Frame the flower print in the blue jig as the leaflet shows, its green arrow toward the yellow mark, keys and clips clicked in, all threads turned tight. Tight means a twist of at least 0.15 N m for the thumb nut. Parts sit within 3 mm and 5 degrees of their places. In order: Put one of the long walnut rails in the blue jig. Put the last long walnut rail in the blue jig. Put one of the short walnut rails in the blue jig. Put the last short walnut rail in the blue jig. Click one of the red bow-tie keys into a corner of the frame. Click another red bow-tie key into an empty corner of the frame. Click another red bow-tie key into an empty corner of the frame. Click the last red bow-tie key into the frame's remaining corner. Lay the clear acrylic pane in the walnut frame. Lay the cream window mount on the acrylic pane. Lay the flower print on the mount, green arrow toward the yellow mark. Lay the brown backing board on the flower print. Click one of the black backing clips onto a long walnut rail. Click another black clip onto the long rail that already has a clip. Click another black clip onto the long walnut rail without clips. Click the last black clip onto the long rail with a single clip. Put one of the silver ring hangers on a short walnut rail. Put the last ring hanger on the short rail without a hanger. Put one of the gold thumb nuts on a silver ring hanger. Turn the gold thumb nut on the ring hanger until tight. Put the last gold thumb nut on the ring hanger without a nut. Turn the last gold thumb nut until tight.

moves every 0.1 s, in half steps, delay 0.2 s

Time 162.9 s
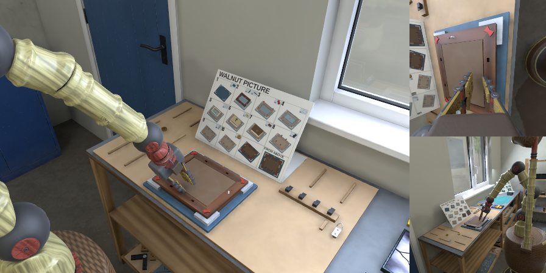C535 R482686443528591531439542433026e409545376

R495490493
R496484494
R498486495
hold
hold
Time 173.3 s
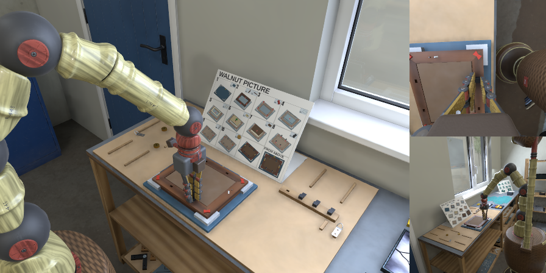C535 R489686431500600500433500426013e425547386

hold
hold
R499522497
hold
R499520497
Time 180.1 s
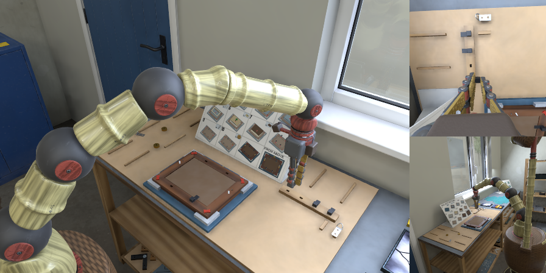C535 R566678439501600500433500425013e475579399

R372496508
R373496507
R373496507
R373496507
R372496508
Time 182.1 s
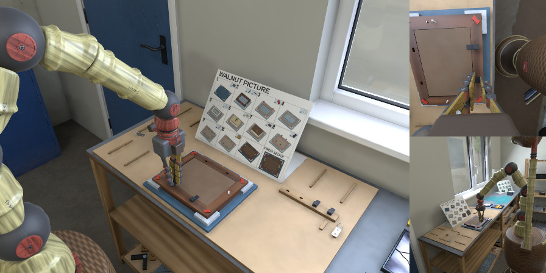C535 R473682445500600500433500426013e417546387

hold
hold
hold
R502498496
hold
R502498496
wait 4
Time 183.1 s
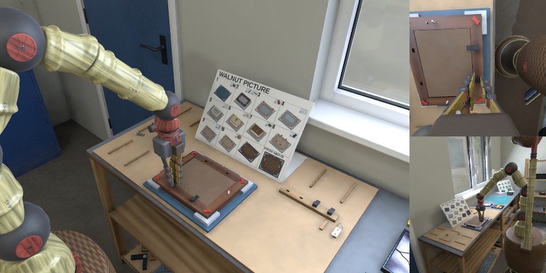C535 R473682445500600500433500426013e417546387

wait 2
R493500505
R486504511
R486506511
R489504508
R494504504
R498508499
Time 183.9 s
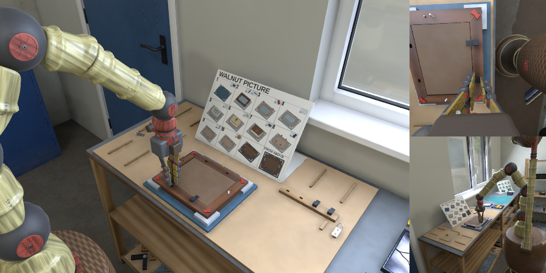C535 R471684447500600499433500426013e417546389

R500510496
R500508496
R501504498
hold
hold
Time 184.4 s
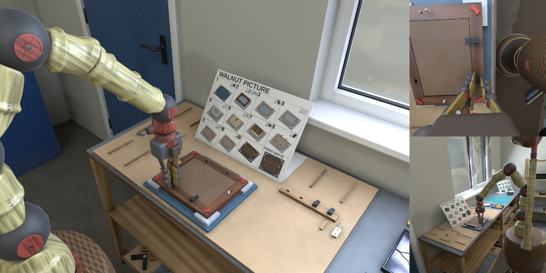C535 R470686448500600500433500426013e418547390

R499506497
R499516497
R499524497
R499528497
R499528497
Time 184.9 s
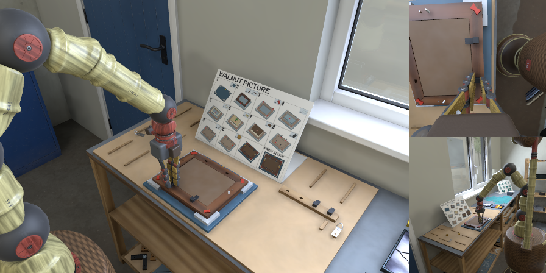C535 R470687448500600500433500426013e418547390

hold
hold
hold
R499508497
R499496497499500502513
R499492497
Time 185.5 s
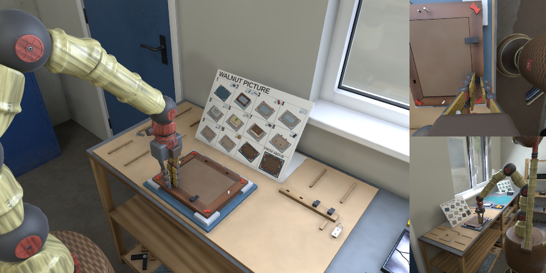C535 R470687448500600500433500426013e419548391

hold
hold
hold
hold
R501494498
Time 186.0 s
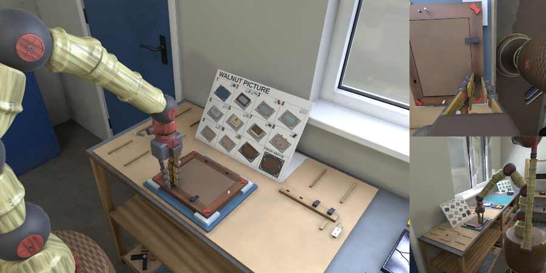C535 R470687448499600499433499426023e418547390

R501478498
R509462496
R548462491
R589476485
R616492481
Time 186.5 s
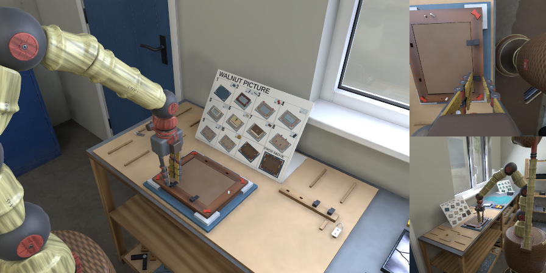C535 R472682447499600499433499426026e417546388

R622498477
R624498478
R622496477
R622498477
R624498478
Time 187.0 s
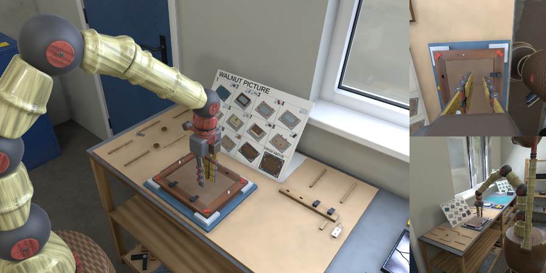C535 R503680443498600500433499426026e431550392

R623500480
R623498480
R623498480
R623498480
R621498479
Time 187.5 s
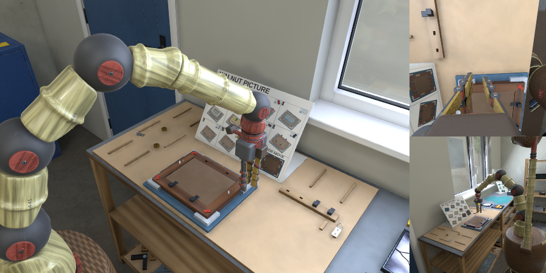C535 R536680438498600500433498426026e452560395

R620498481
R622498482
R619498482
R607498485
R588498487
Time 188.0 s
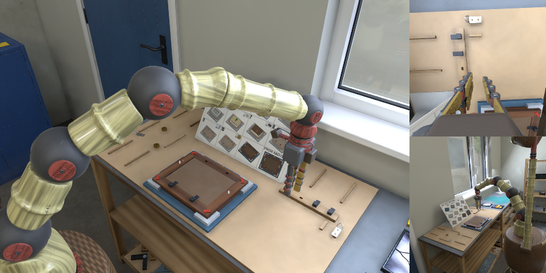C535 R569680432498600500433498426026e474577396

R559504490
R532512494
R512516499
R502514501
R497508501
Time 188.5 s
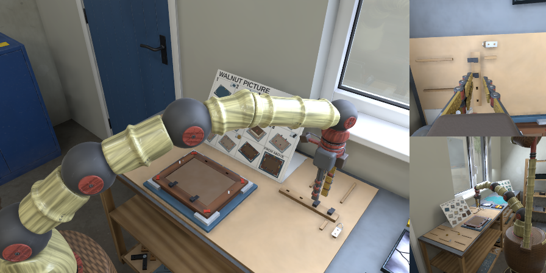C535 R587683429498600500433499426026e489595397

R496504500
hold
hold
R497498501
hold
hold
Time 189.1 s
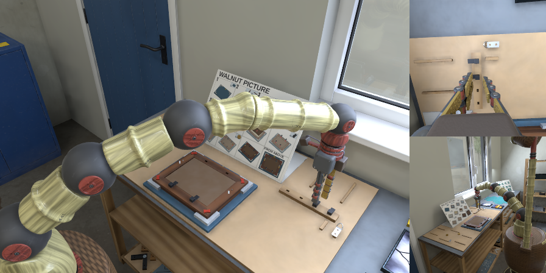C535 R588685430499600500433499426026e490596397

hold
R496494498
hold
hold
hold
hold
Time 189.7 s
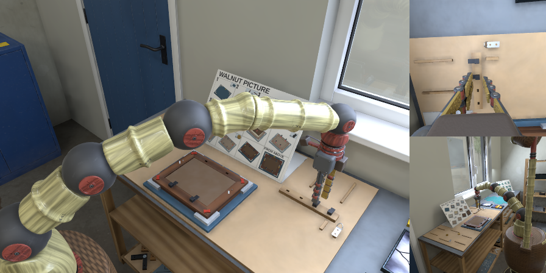C535 R588685430499600500433499426026e490596397

R496496500
R493496501
hold
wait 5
R496510503501498498500
R496522503
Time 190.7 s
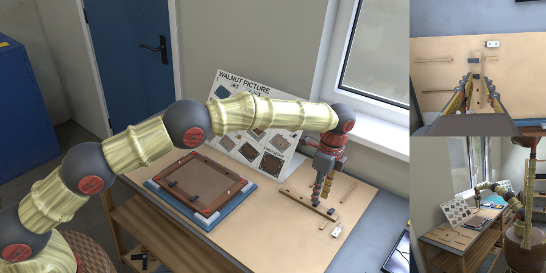C535 R587685430499600500433499426026e489596397

R495526502
R497518501
R496510500
R496504500500500500482
R496500498
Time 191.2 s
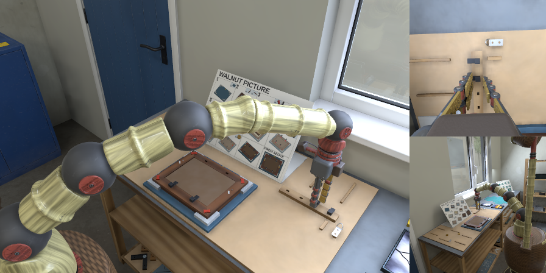C535 R587691430500600500433500425026e490597397

R498500499
hold
hold
R496496500
hold
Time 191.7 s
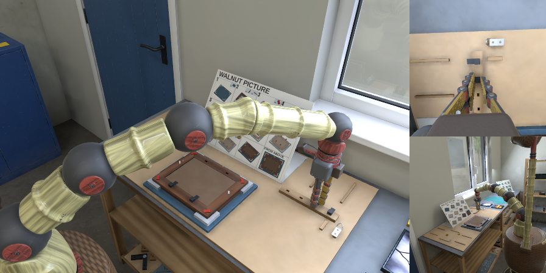C535 R587692430499600500433499425014e490598397

hold
hold
R496456500
R492420503501494498500
R477416510501474498500
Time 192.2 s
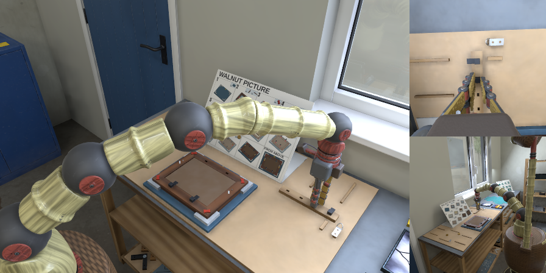C535 R587692430499600500433499425013e490598397

R457450518500452500500
R444478525497436501500
R440490530497426501500
R437496531500422500500
R435496530502422501500
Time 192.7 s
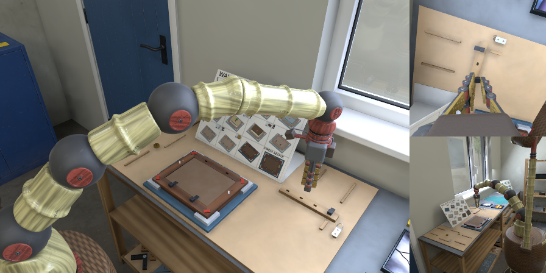C535 R578678435500600500466500406013e483587398

R434496529502422501500
R434496532500422500500
R436494532500422500500
R434496532499422502500
R435496530499422502500
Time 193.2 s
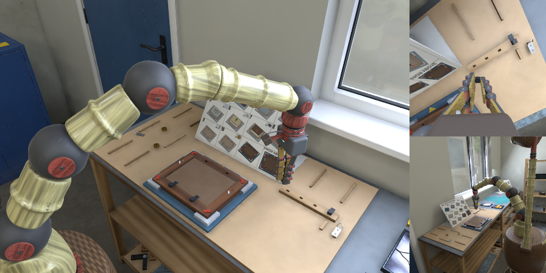C535 R561678443501600501538500407013e471575400

R435496530500422500500
R437494531500422500500
R435494530500422500500
R434498532499422502500
R434496532499422502500
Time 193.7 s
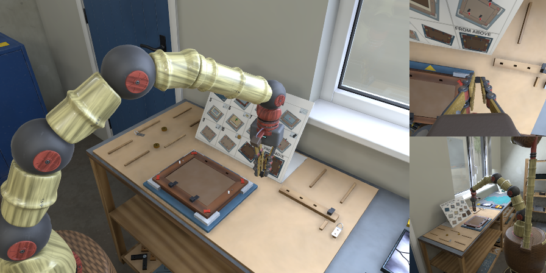C535 R545678452500600500590500456013e461568402

R436496532502422501500
R437496531502422501500
R435496530500422500500
R438496529500422500500
R443496527500430500500
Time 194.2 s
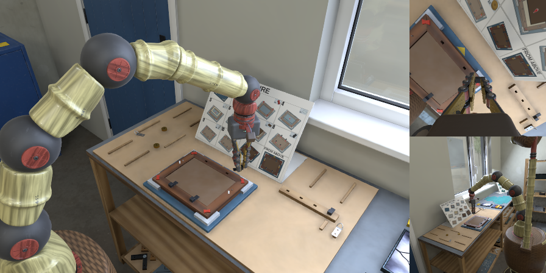C535 R528678460500600500596500527013e452563404

R451498522499442502500
R466504514501458503500
R480512508502474501500
R492514503
R497512501500498500500
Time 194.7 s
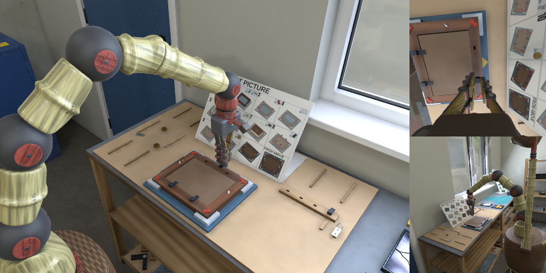C535 R516679466499600500569501573013e445560406

R498510499
R499506497
hold
hold
hold
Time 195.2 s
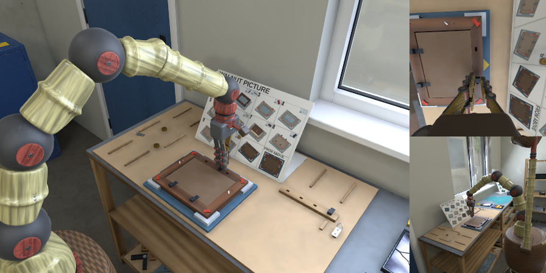C535 R515682467499600500567501574013e445561407

R498498499
hold
hold
R501498498
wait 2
R499496497
hold
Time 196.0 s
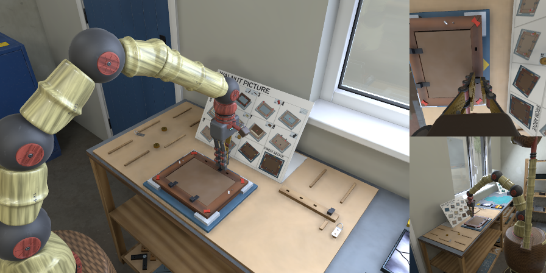C535 R515682467499600500567501574013e445561407

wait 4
R507500490
R515504483
R515506483
R509504487
R504504493
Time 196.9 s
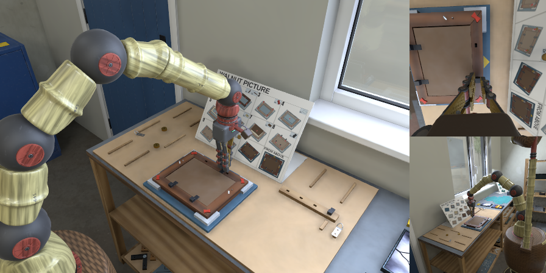C535 R517683465499600500567501574013e446562407

R499506497
R498508499
R498508499
hold
hold
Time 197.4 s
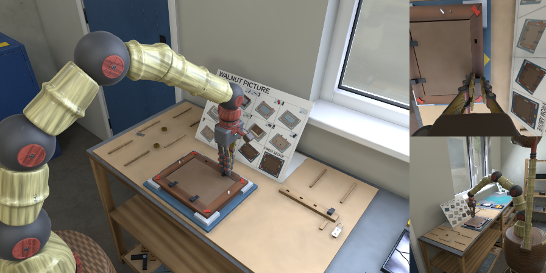C535 R518686464499600500567500574013e448563407

hold
R498508499
R498518499
R498524499
R498530499
hold
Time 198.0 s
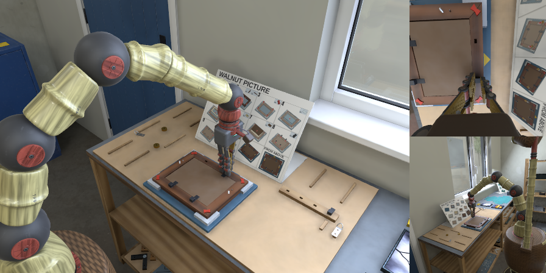C535 R518686464500600500567500574013e448563407

R498530499
R498528499500500500500
hold
hold
R498520499
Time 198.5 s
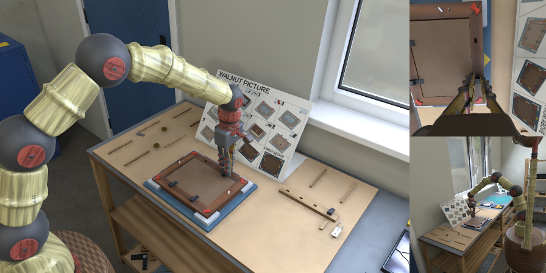C535 R518687464500600500567500574013e449564408

R498518499
R498524499
R496530498
R498532499
hold
hold
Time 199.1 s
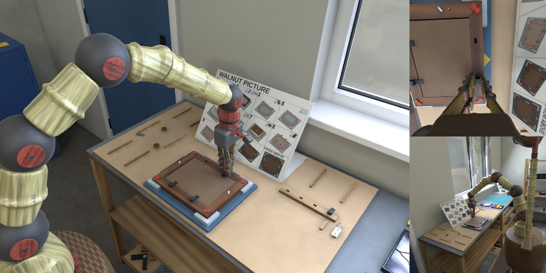C535 R518687464500600500567500574013e449564408

R498524499
R498522499
R498528499
R498536499
R498538499
R498536499
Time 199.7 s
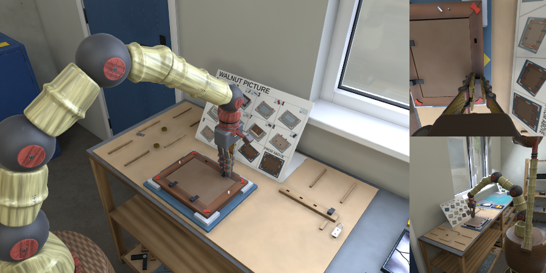C535 R518688464499600500567500574013e449564408

hold
hold
R498512499
R498492499500500500513
R498488499
hold
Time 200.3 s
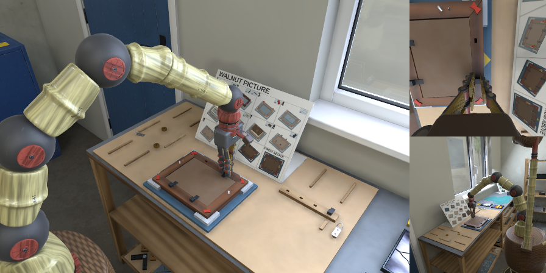C535 R518688464499600500567501574013e449564408

hold
hold
hold
R499494497
R499480497
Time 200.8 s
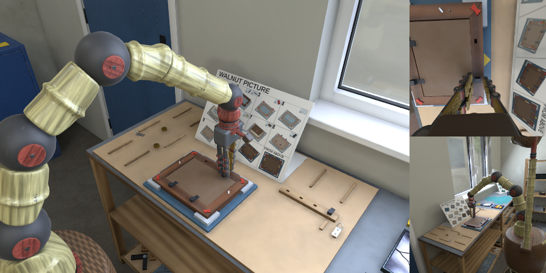C535 R518687464500600500567500574026e448563407

R505466496
R535464480
R570472460
R595486446
R606496442
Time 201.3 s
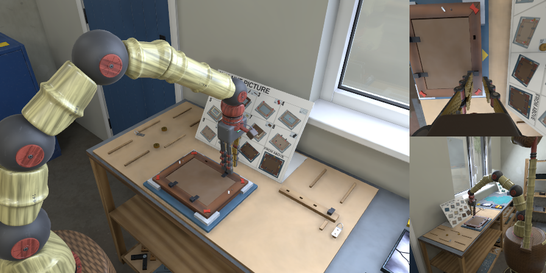C535 R523681461500600500567500574026e448562405

R607500440
R605498439
R605496439
R604496441
R606498442
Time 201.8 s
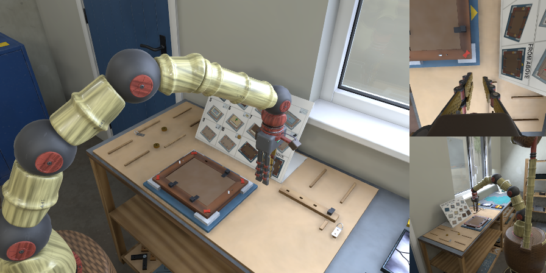C535 R552680446499600500567501574026e464570401

R604498441
R604498441
R603498445
R593498451
R576498458
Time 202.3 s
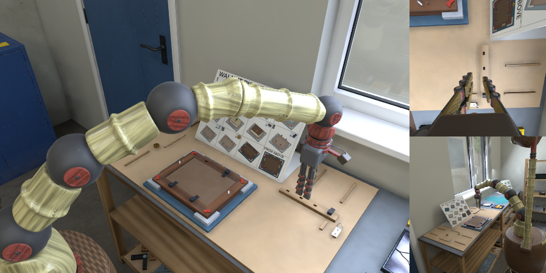C535 R581680430499600500567501574026e482586396

R551504470
R526512484
R508516493
R499512497
R496508500
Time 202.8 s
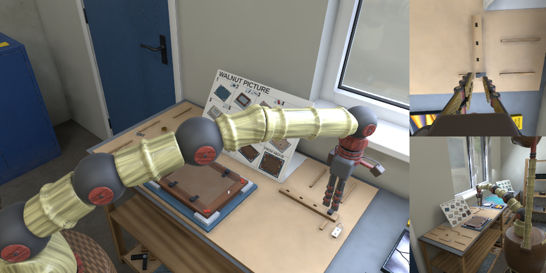C535 R597683422499600500567501574026e496605393

R496504500
hold
hold
R496496500
hold
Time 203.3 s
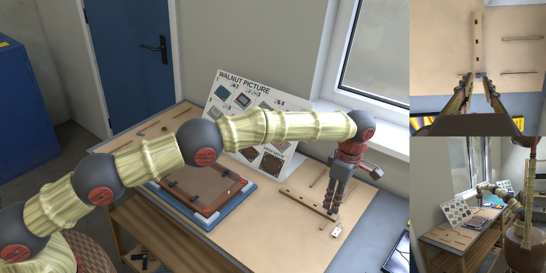C535 R597685421500600500567500574026e496606393

hold
hold
R493496501
hold
hold
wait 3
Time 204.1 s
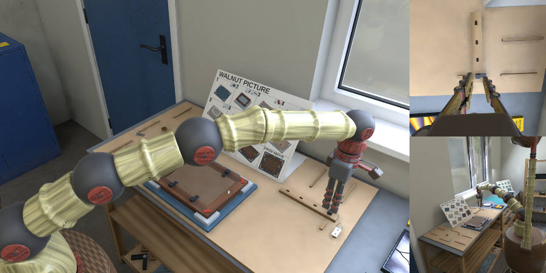C535 R597685422500600500567500574026e495605393

hold
R496510500
R496522500500502500500
R494526499
R496518498
R496510498
R496504498500500500481
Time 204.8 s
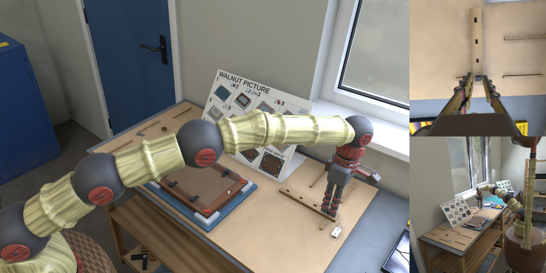C535 R596690422499600500568501574026e496607393

R496500500
R496500500
R496498500
hold
hold
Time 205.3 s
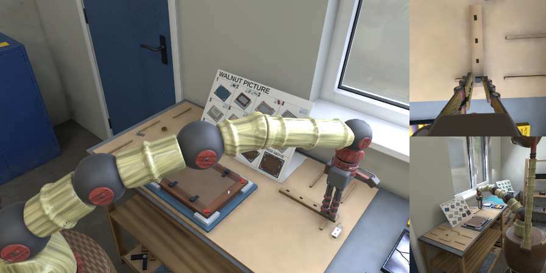C535 R597692422499600500568501574025e496608393

hold
hold
hold
R496456500
R489420503501506498500
